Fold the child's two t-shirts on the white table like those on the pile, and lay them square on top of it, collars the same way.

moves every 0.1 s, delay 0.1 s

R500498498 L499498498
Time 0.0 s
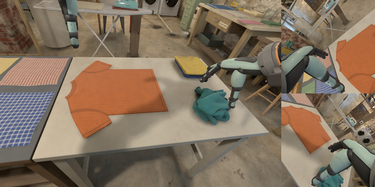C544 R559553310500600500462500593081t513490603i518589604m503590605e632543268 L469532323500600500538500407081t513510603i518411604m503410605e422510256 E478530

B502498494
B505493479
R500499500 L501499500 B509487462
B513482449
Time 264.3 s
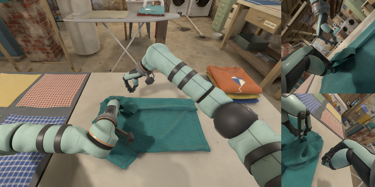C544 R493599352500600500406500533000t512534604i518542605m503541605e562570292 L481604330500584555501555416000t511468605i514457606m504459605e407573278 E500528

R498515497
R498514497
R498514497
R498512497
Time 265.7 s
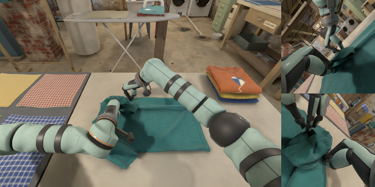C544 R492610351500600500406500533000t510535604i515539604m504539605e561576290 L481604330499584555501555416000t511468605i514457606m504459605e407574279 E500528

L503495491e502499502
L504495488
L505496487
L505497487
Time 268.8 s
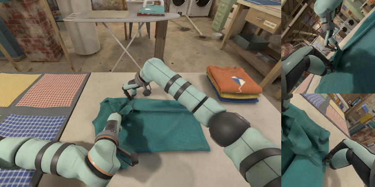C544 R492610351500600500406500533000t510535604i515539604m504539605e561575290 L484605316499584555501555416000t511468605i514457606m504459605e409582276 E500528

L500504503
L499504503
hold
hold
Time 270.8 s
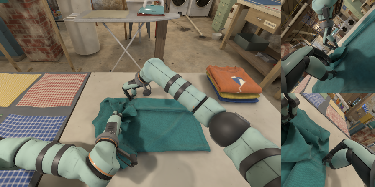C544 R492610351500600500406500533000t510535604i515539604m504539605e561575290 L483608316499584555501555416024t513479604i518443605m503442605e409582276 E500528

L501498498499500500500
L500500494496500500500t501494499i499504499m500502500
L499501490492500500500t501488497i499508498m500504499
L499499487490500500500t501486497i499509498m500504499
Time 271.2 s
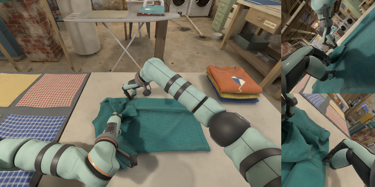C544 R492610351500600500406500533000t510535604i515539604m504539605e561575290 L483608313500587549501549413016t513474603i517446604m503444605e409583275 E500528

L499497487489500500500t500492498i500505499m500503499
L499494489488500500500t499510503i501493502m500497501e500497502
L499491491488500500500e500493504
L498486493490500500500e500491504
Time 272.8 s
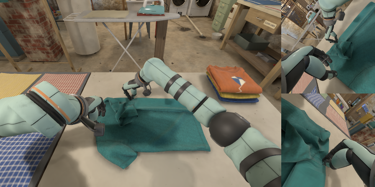C544 R492610351500600500406500533000t510535604i515539604m504539605e561575290 L470584305500600503487503401024t512479605i518443605m503443605e397564274 E500528

L488490501497504500500e492502491
L494494500
L499497499
L501499499500500501500
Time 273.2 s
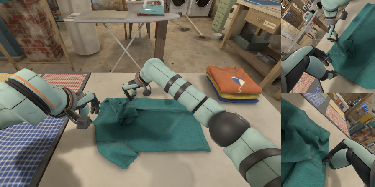C544 R492610351500600500406500533000t510535604i515539604m504539605e561576290 L467582306501600500483501401024t512479605i518443605m503443605e394564271 E500528

hold
hold
R502488499t504515494
R502477499t504508497i502495498m500502499
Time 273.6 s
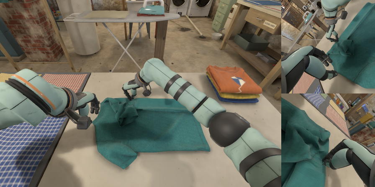C544 R492608351500600500406500533000t510535604i515539604m504539605e561575290 L467582306500600500483500401024t512479605i518443605m503443605e394564271 E500529

R502474498500501500500t503494500i502508501m499510501
R503476497500503500500t503485500i501520501m499517501
R506479495500507500500t502484501i501520501m500518501
R509481494500510500500i501515500m500512500 L501498499
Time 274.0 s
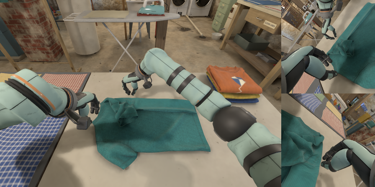C544 R493599350500600500408500538018t513524604i517554605m503555606e564571292 L467582306500600500483500401024t512479605i518443605m503443605e394564271 E500528

R512482494500512500500
R515483492500513500500
R519484490500513500500
R522485488500513500500
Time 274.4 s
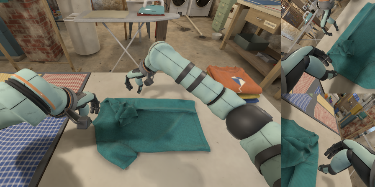C544 R499592347500600500417500556030t513518605i518560605m503560606e573569291 L467582306500600500483500401024t512479605i518443605m503443605e394564271 E500528

R523487487500514500500
R523489487500514500500
R523492487499514500500
R522494488499515500500
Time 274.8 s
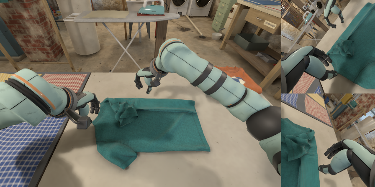C544 R509587342500600500431500572030t513518605i518561605m503560606e585568289 L467582306500600500483500401024t512479605i518443605m503443605e394564271 E500528

R521496488500515500500
R520497488500514500500
R520497488499514500500
R520497487499514500500
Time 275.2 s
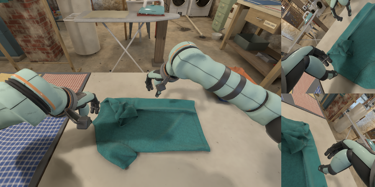C544 R518586337500600500449499586030t513518605i518561605m503560606e594566286 L467582306500600500483500401024t512479605i518443605m503443605e394564271 E500528

R519497487500514500500
R519497488500514500500
R519498488499513500500
R518498487499513500500
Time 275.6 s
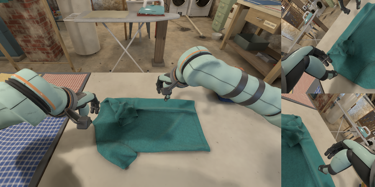C544 R527586332499600500468499595030t513518605i518561605m503560606e601563283 L467582306500600500483500401024t512479605i518443605m503443605e394564271 E500528

R518498488500513499500
R517498488500512499500
R516498488499511500500
R516498489500511500500
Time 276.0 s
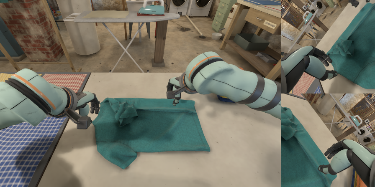C544 R534586327500600500486500599030t513518605i518561605m503560606e607560280 L467582306500600500483500401024t512479605i518443605m503443605e394564271 E500528

R515498490500510500500
R513498490499509500500
R508498494
hold
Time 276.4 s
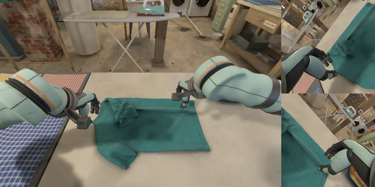C544 R540586324499600500499500600030t513518605i518561605m503560606e610556278 L467582306500600500483500401024t512479605i518443605m503443605e394564272 E500528

R500499499500500499500
hold
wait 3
R499499499
hold
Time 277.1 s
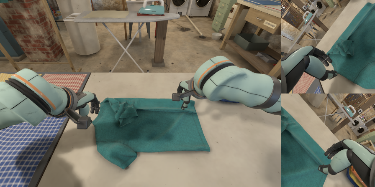C544 R540586324500600500499500600030t513518605i518561605m503560606e610556278 L467582306500600500483500401024t512479605i518443605m503443605e394564272 E500528

R499498499
hold
hold
B499500500
B493495500
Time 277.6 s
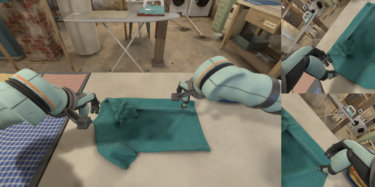C544 R539586324500600500499500600030t513518605i518561605m503560606e610556278 L467582306500600500483500401024t512479605i518443605m503443605e394564271 E500528

B481487500
B468480501
B459474500
B455471500
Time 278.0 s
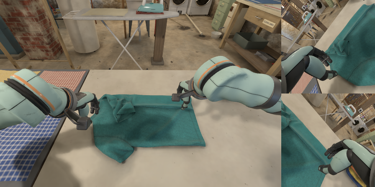C544 R540586323501600500499500600030t513518605i518561605m503560606e613555273 L467582305500600500483500401024t512479605i518443605m503443605e396563267 E500528

B457472500
B464477501
B475484500
B488493500
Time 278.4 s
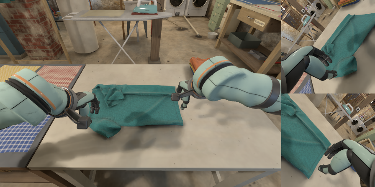C544 R539586325500600500499500600030t513518605i518561605m503560606e609557279 L467582307499600501483501401024t512479605i518443605m503443605e393565272 E500529

R497500502
hold
hold
hold
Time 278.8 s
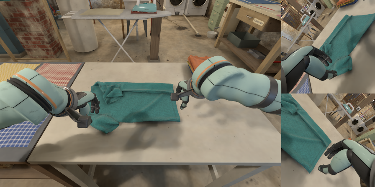C544 R540586324500600500499500600030t513518605i518561605m503560606e610556277 L467582306500600500483500401024t512479605i518443605m503443605e394564271 E500528

L502496495500500500500
hold
hold
hold
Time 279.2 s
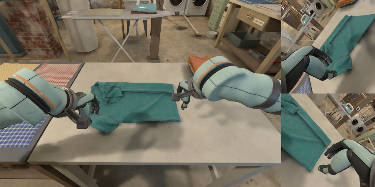C544 R539586324500600500499500600030t513518605i518561605m503560606e610556278 L467582306500600500483500401024t512479605i518443605m503443605e394564272 E500528

hold
R489499499500497500500t500503500i500499500m500497500 L501503499500502500500t500499500i500501500
R477499499500493500500t500506500i500495500m500494500 L502507500500503500500
R470501500500492500500t500506500 L502510502500504500500
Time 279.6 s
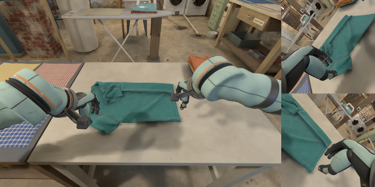C544 R536586324500600500495500600027t513519605i518560605m503559606e606557281 L467583306500600500482500402023t512479605i518443606m503443605e394566271 E500528

R467502500500491500500t500506500i500495500m500494500 L502511502501505500500
R466503500500490500500t500505500i500495500m500494500 L502512502501506500500
R466504500501490501500t500505500i500495500m500494500 L503512502500506500500
R465506499501489501500t500505500i500495500m500494500 L504512501500505500500
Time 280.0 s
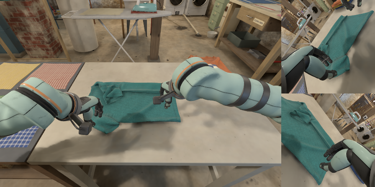C544 R522588324501600500481501598013t513526605i518553605m503551606e596560286 L468589307500600500474500403022t513478605i518444605m503443605e395574269 E500528

R465508499500489501500t500505500i500495500m500494500 L504512501500505500500e505522495
R466510499500489501500t500505500i500495500m500494500 L503513502500506500500
R467512500501489500500t500506500i500495500m500495499 L503513501500506500500
R469513500501489500500t500506500i500494500 L503511501501505500500
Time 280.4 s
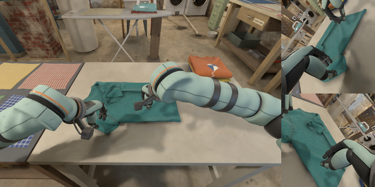C544 R506592325500600500465500594001t513532605i518548606m503544606e585566290 L470595308500600500466500406022t513478605i518444605m503443605e396582266 E500529

R472514499500490501500t500502499i500497500 L503510501501504500500
R475514499500491501500t500507498i499495498m500497499 L503509500500504500500
R479513499501492500500t501510496i499493497m500496498 L503507500500504500500
R489508499t501512496i499492497 L502504500
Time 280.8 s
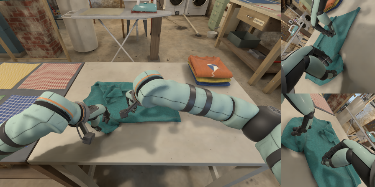C544 R494599325500600500452500587000t513536605i518544605m503541605e576571290 L471600309500600500459500409022t513478605i518444605m503443605e397586264 E500528

R497501499500499501500t501504499i500497499m500499500
hold
Rt501503499i500498499
hold
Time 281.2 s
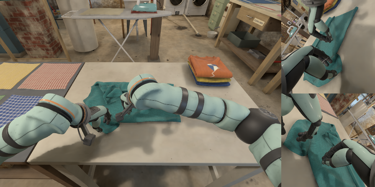C544 R492601325500600500449500586000t513536605i518544605m503541605e575572290 L471601309500600500458500409022t513478605i518444605m503443605e397587264 E500528

R501499499
R502499499
R502499499
hold
hold
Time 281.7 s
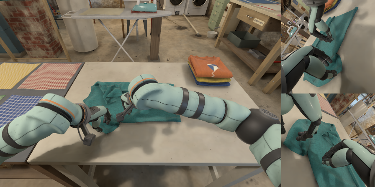C544 R492601325500600500449500586000t513536605i518544605m503541605e576572290 L471601309500600500458500409022t513478605i518444605m503443605e397587264 E500528

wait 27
R501499499 L500499499
R500503498 L498502500
R498507497 L497506500
R497509497 L496509500
R497510498 L497510500
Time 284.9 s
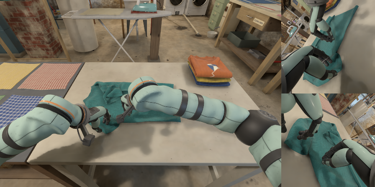C544 R491603324500600500449500586000t513536605i518544605m503541605e575574290 L470603310500600500458500409022t513478605i518444605m503443605e397589262 E500528

R498511498 L498511500
R499511498 L500511499
R500510498 L501510499
R500508498 L501508499e504510495
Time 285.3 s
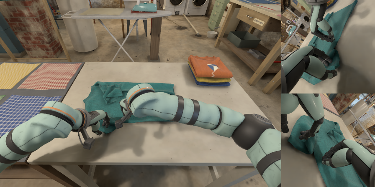C544 R490609324500600500449500586000t513536605i518544605m503541605e575577289 L469609310500600500458500409022t513478605i518444605m503443605e397592259 E500528

R500504499t501507498i499495498m501496499 L501505499
Rt501513495i499491497m501495498
Rt502516493i499489495m501494497
Lm500501500
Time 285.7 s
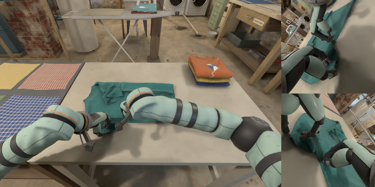C544 R490611324500600500449500586000t512538604i518543605m504539605e575578289 L469611310500600501459501409022t513478605i518444605m503443605e397594258 E500528

hold
Lt500498500i500501500
Lt500494500i500504500m500504500
L501501500
L501501501t500494500i500505500m500504500
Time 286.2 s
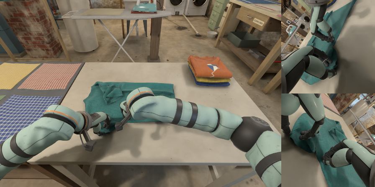C544 R490611324500600500449500586000t512539604i518543605m505539605e574578289 L469611311500600501459501409015t513474605i518446605m503446605e397594258 E500528

L501501501t500495500i500505500m500504500
L501501501t500495500i500505500m500504501
L501501501t500494500i500505500m500504501
L501501501t500494500i500505500m500505500
